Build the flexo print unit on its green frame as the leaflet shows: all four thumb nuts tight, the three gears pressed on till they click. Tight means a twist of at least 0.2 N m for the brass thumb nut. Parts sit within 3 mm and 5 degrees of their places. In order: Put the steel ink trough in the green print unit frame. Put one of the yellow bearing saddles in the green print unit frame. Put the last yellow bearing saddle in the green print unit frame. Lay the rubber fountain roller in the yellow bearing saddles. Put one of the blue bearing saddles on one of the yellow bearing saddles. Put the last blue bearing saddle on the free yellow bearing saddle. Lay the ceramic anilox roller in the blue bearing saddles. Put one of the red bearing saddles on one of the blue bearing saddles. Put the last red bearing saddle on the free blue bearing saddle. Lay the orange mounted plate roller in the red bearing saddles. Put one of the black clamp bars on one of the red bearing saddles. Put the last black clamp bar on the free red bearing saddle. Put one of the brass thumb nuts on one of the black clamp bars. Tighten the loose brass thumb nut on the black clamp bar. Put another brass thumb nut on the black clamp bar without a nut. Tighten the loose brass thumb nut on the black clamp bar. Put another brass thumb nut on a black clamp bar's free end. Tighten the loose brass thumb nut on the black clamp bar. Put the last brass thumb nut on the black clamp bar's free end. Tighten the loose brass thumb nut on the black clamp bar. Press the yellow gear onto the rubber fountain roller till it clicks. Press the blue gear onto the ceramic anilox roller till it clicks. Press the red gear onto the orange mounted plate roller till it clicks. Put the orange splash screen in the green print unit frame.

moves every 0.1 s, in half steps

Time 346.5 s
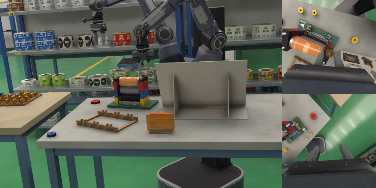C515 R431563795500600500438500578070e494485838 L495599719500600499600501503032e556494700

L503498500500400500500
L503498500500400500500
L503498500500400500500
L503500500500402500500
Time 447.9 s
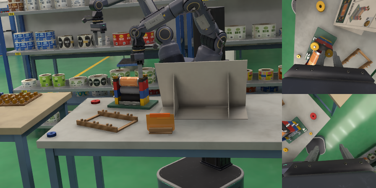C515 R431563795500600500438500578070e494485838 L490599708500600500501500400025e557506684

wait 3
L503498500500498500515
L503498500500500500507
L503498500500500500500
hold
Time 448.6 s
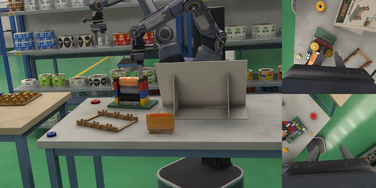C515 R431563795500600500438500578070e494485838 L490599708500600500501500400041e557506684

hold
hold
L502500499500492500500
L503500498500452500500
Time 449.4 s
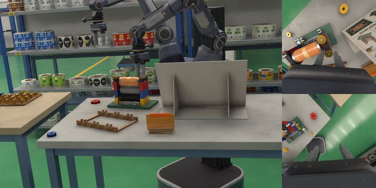C515 R431563795500600500438500578070e494485838 L491599708500600500569500428032e556502690

L503498500500388500500
L501498502500390500500
L503498500498390501500
L503498500498390501500
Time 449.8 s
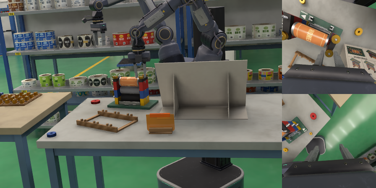C515 R431563795500600500438500578070e494485838 L490599708500600500600500502032e555497696

L503498500500388500500
L503498500500388500500
L503498500500388500500
L503500500500388500500
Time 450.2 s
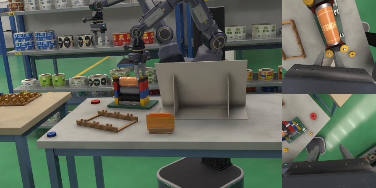C515 R431563795500600500438500578070e494485838 L491599708501600500565500576032e554494703

L503500500500390500500
L503498500500390500500
L503498500500388500500
L503498500500390500500
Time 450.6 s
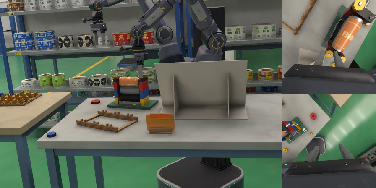C515 R431563795500600500438500578070e494485838 L491599708501600500489500599032e552492709

L503498500500388500500
L503500500500390500500
L503500500500388500500
L503498500500390500500
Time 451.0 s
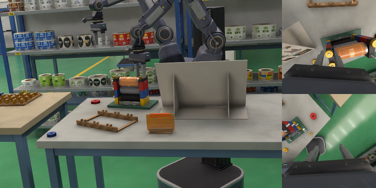C515 R431563795500600500438500578070e494485838 L491599708500600501419500559032e550490717

L503498500500388500500
L503500500500390500500
L503500500500392500500
L502498499499388498500
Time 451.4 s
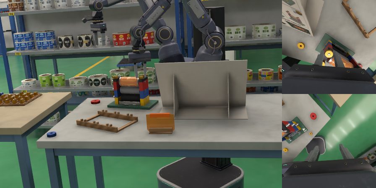C515 R431563795500600500438500578070e494485838 L491599708500600501402500480032e548489725

L502498499499390498500
L503498500498392501500
L503500500498396501500
L503498500500436500500
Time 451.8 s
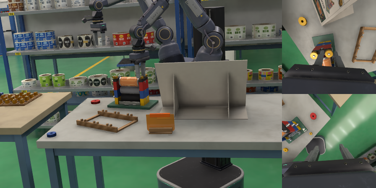C515 R431563795500600500438500578070e494485838 L490599708500600500446500416032e545490735

L502498499500476500500
hold
L503500500500502500468
hold
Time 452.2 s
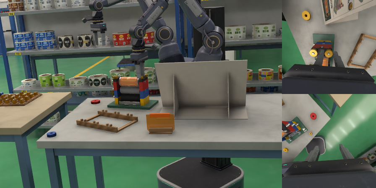C515 R431563795500600500438500578070e494485838 L490599708500600500456500410032e544490736

hold
hold
hold
hold
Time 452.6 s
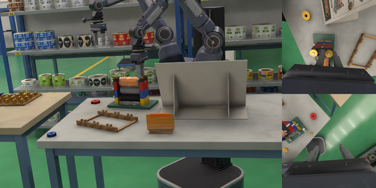C515 R431563795500600500438500578070e494485838 L490599708500600500455500411026e544490736

L503498498500506500500
L503498498500546500500
L503498498501588502500
L503498498501606502500
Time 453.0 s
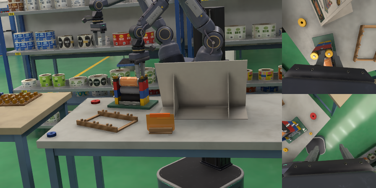C515 R431563795500600500438500578070e494485838 L490599708500600500428500430026e545490732

L503498498500610500500
L503498498500610500500
L503498498500612500500
L503498498501610502500
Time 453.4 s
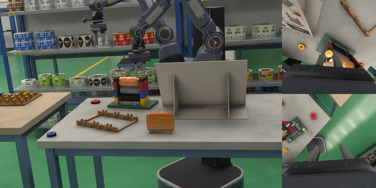C515 R431563795500600500438500578070e494485838 L491599708500600501400500505026e548489723

L503498498501612502500
L502498499500612500500
L502498499500612500500
L502498499501610502500
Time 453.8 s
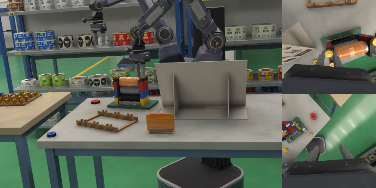C515 R431563795500600500438500578070e494485838 L491599708501600501436500577026e550490715

L500498497501612502500
L502498499501610502500
L502498499500608500500
L502498499500610500500
